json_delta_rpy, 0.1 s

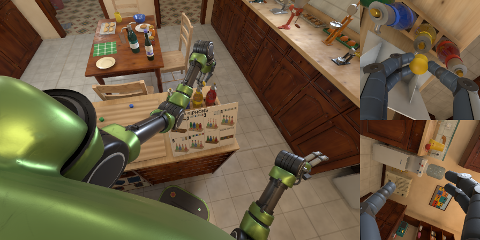R 513 -438 249, 64 -73 -24, 42 7 91, 80, tips 0 -49 145, 12 47 146, -12 48 146. L 736 191 284, -10 4 -99, 91 -40 -11, 19, tips 0 19 144, 12 -17 146, -12 -18 146. Base. Camera 96 31 885, 47 24 -85, 45 -89 0

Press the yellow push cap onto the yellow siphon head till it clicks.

{"right": {"grip": 0.64}, "left": {"position": {"x": 2.3, "y": 4.6, "z": 0.0}, "rotation": {"roll": 0.4, "pitch": 0.2, "yaw": 0.0}, "grip": 0.04}}
